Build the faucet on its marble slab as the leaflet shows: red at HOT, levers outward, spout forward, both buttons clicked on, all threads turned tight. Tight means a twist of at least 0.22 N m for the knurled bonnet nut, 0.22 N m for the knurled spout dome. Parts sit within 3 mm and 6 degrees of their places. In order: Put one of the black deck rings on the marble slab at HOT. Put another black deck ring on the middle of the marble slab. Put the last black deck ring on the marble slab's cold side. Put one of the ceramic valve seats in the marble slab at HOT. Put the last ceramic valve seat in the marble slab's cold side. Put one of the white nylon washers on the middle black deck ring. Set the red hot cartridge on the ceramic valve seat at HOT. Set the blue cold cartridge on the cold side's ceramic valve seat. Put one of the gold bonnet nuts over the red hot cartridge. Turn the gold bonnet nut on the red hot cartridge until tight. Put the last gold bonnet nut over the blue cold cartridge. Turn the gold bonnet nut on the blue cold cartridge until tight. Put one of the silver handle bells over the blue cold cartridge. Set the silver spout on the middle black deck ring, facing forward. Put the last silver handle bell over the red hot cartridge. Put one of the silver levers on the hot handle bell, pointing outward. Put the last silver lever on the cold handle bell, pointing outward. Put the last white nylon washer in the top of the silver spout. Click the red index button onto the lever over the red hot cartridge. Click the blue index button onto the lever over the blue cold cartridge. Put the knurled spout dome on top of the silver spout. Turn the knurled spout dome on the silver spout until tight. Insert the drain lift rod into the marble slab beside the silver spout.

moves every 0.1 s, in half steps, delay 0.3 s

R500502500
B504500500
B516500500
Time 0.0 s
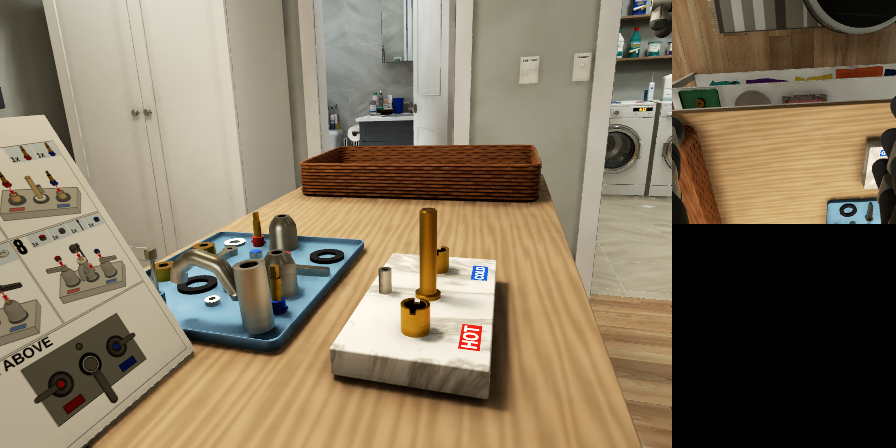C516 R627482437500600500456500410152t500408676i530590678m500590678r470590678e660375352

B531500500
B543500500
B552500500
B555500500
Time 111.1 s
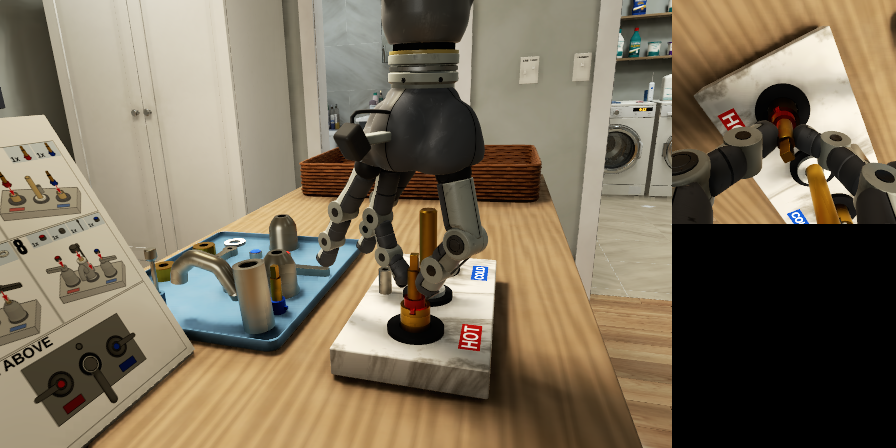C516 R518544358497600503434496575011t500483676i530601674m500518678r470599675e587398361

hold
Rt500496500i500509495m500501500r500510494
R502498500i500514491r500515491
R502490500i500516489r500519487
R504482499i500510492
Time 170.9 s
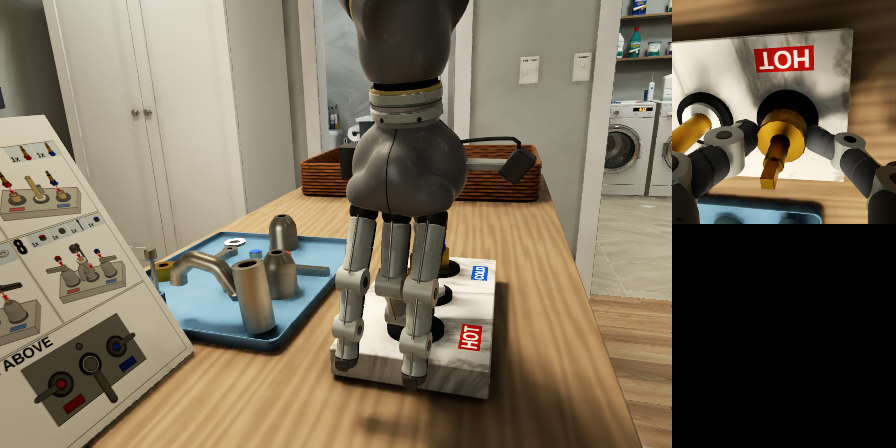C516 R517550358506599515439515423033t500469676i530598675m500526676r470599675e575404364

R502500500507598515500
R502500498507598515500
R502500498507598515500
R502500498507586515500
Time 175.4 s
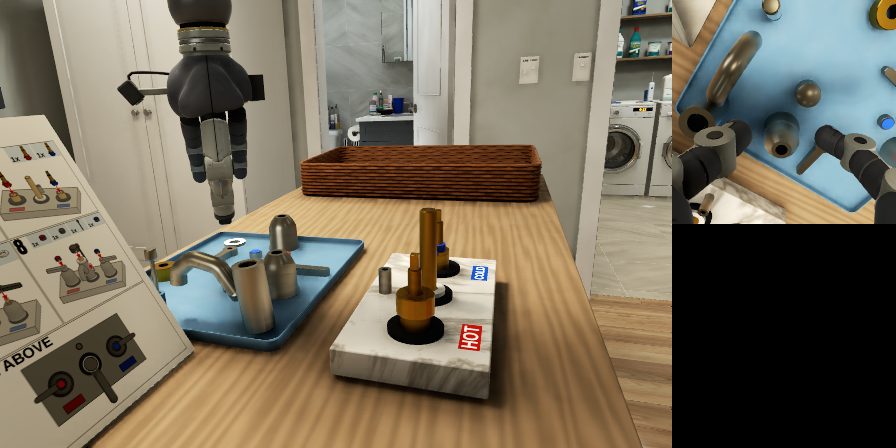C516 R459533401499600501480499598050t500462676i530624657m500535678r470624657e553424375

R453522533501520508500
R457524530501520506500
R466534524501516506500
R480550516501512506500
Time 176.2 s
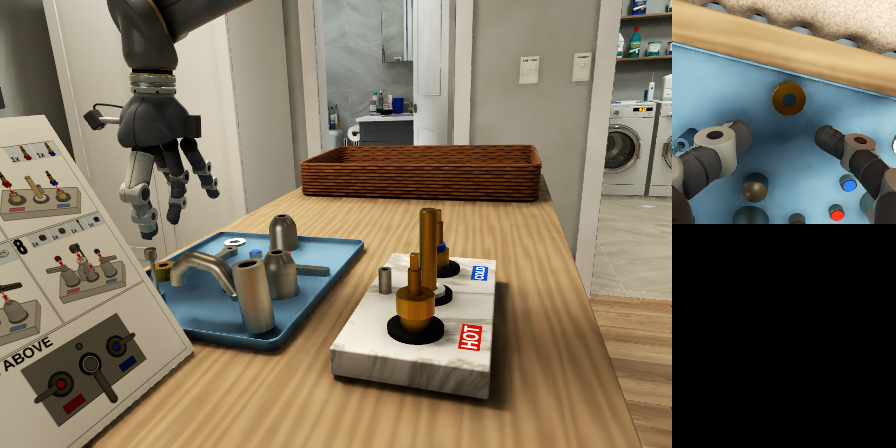C516 R432544421490599502517500599050t500462676i530624657m500535678r470624657e534459381

hold
R517500493500502502500
hold
hold
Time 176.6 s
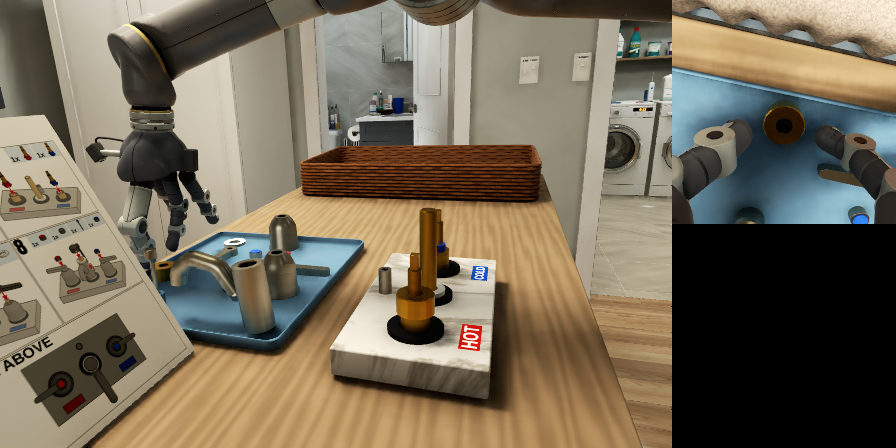C516 R430555422490599502518500598050t500462676i530624657m500535678r470624657e531470382

R517510495502500502500
R517520493503500504500
R517526493
R515522495
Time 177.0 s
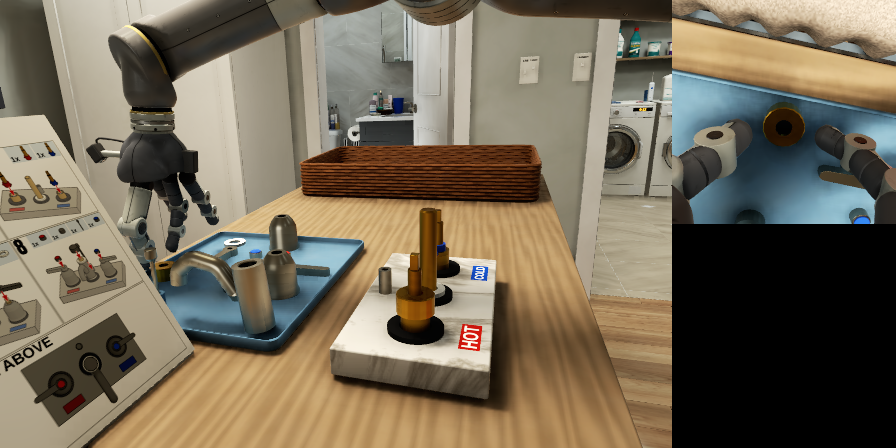C516 R430555422489599502519500598050t500462676i530624657m500535678r470624657e531470382

R515520493
R515516493
hold
R513502496
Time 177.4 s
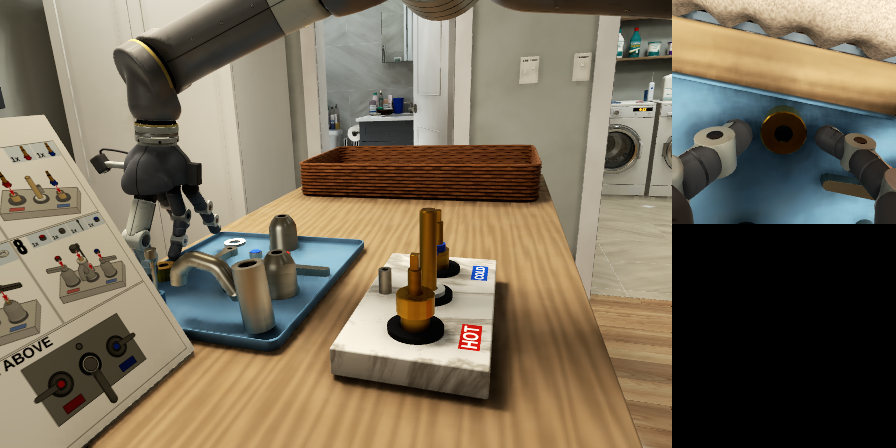C516 R430560422488599503519500598050t500462676i530624657m500535678r470624657e532469382

hold
hold
Rt500504500m500496500
Rt500505500m500495500
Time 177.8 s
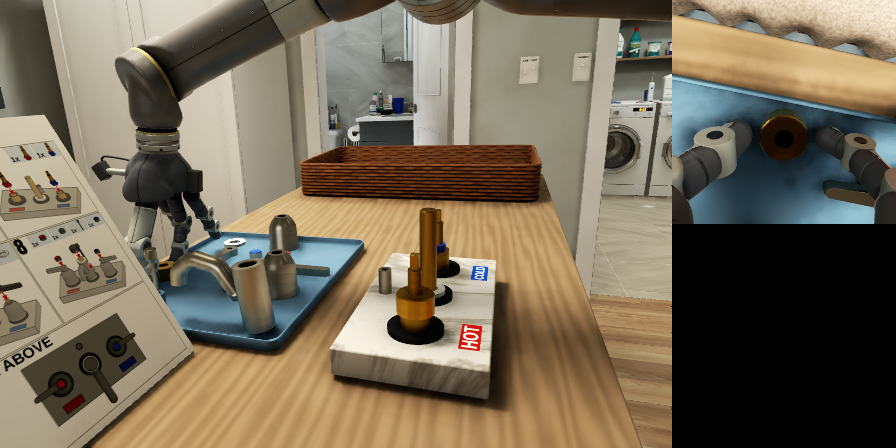C516 R430562422488599503519500598050t500462676i530624657m500535678r470624657e532470382

Rt500505500m500495500
Rt500505500m500495500
Rt500505500m500495500
Rt500505500m500495500
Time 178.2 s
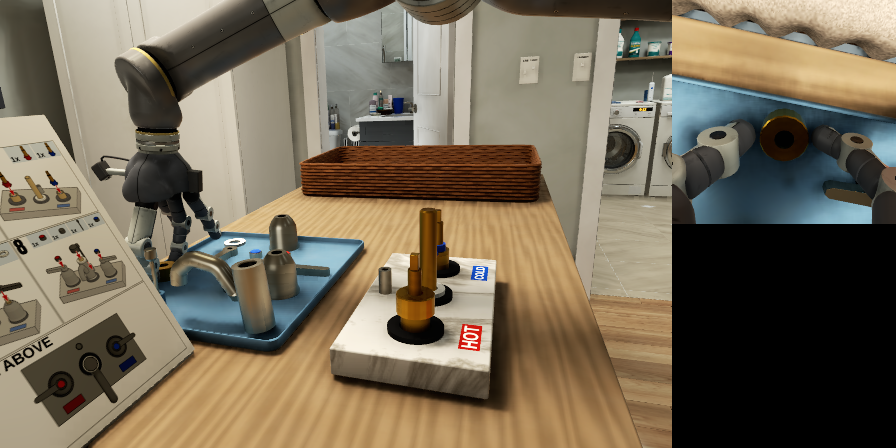C516 R430562422488599503519500598043t500466676i530624657m500532678r470624657e531470382

Rt500501500m500499500
Rt500504499i500498502m500493498r500498502
Rt500508497i500493506m500486495r500493506
Rt500512496i500493506m500481493r500493506
Ri500492506m500483494r500492506
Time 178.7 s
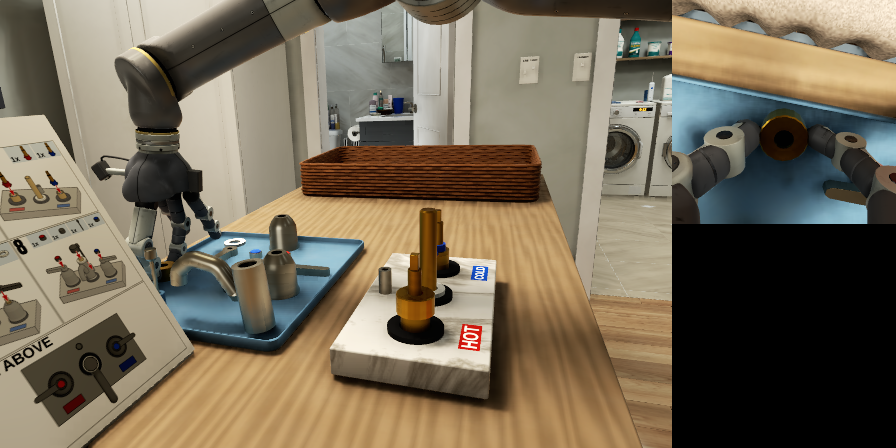C516 R430562422488599503519500598035t500470676i530624657m500528678r470624657e531470382

Ri500492506m500482495r500492506
R513496496i500492506r500492506
R513490496i500492505r500492505
R515486493i500492505r500492505
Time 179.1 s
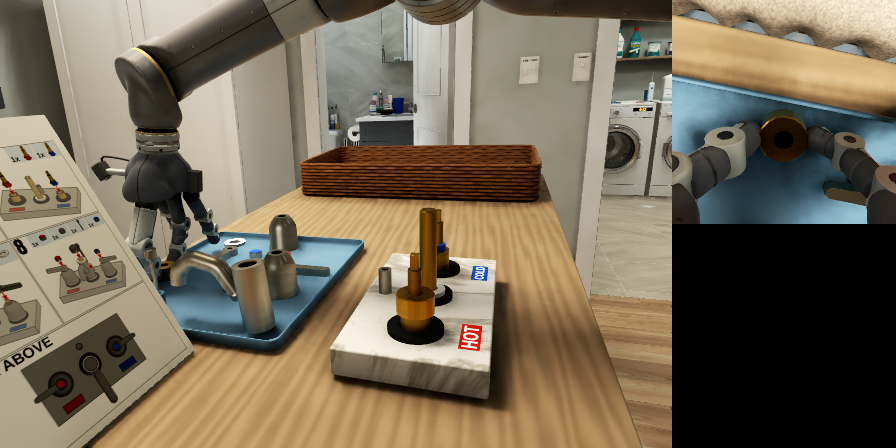C516 R430562422488599503519500598032t500471675i530616664m500526677r470616664e531470382

R515482493i500492505r500492505
R515478495i500492505r500492505
R515470495i500493504r500493504
R515466495
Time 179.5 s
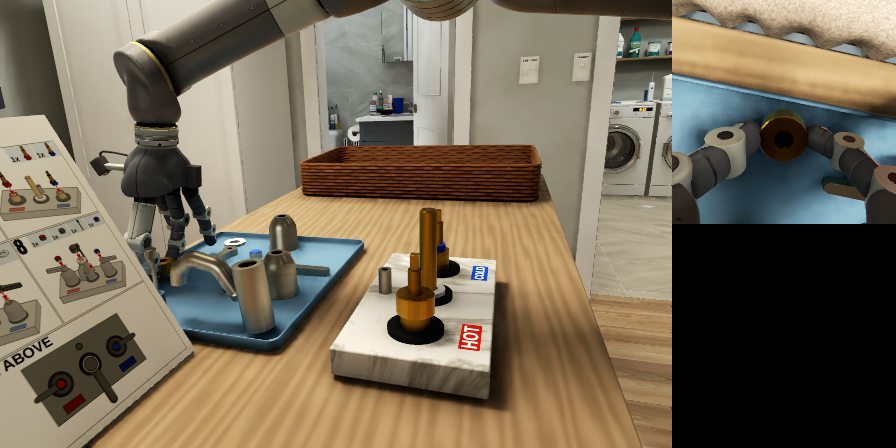C516 R430560422488599503519500598032t500471675i530606671m500526678r470606671e532469382

R515478495
hold
hold
hold
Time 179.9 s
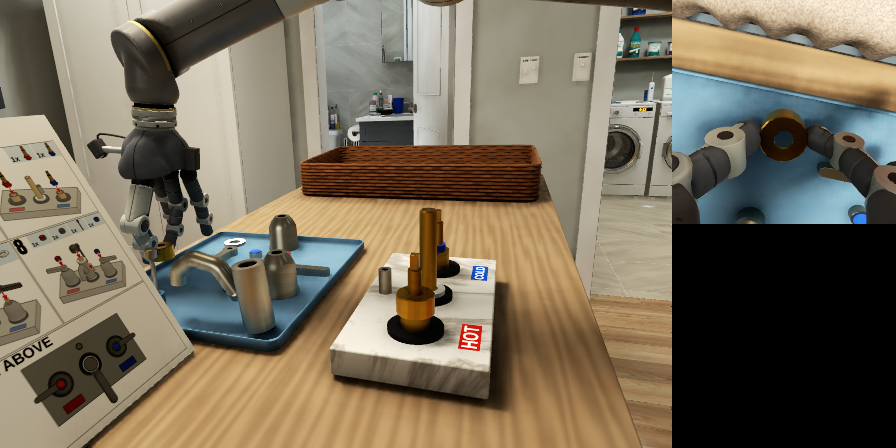C516 R430553422488599503519500598032t500471675i530599675m500526678r470599675e532465382

R525494494500492502500
R537488491500486502500
R543482490500482502500
R552484487500476500500e522476519
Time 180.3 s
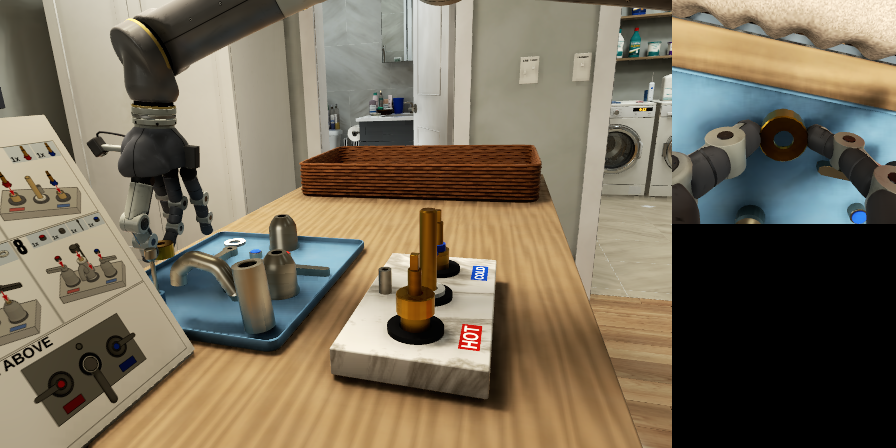C516 R430553422488599503518500598032t500471675i530598675m500526678r470598675e532465381

R562484485500470500500
R574478485500464500500
R588474480500456500500
R598474479500452500500
